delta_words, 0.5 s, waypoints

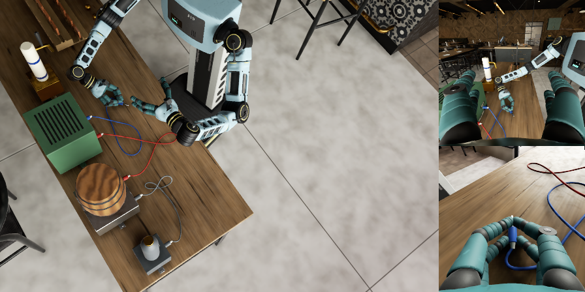R -274 1656 920, 78 57 -23, -28 0 -96, 0, tips 19 -3 130, 19 7 130, -19 14 131, -19 -12 130. L -107 1278 750, -66 7 75, 75 2 66, 112, tips 19 66 131, 19 -66 131, -19 -66 131, -19 66 131. Base. Camera 1683, 11 91 39, 99 -12 0

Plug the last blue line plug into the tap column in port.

R up 22 near 4 tipaway 0t500494500i500502500m500494499r500504499 L right 0 tipaway 0
